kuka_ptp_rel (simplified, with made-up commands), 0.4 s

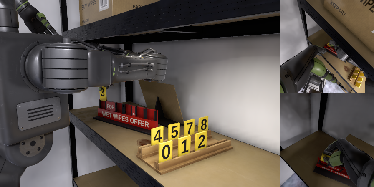R joints 87 5 -81 98 44 -83 104, 493 144 152, 10 39 -91, 99 -9 7, 0, tips 15 38 124, 24 53 126, 6 53 125, -10 43 56, -22 42 51. L joints 136 68 -66 133 121 -93 136, 270 156 384, 15 -77 -63, -75 -50 43, 96, tips 15 12 123, 21 -106 124, 4 -106 125, -13 -107 122, -28 -104 102. Torso joints 463. Base. Camera -258 -628 318, 79 58 -18, 59 -81 -1

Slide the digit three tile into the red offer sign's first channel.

R: PTP_REL {A1 -0.36, A2 0.02, A3 0.30, A4 -0.91, A5 0.96, A6 0.37, A7 -0.67}
L: PTP_REL {A1 0.06, A2 0.05, A3 0.05, A4 0.04, A5 0.09, A6 -0.03, A7 0.02}
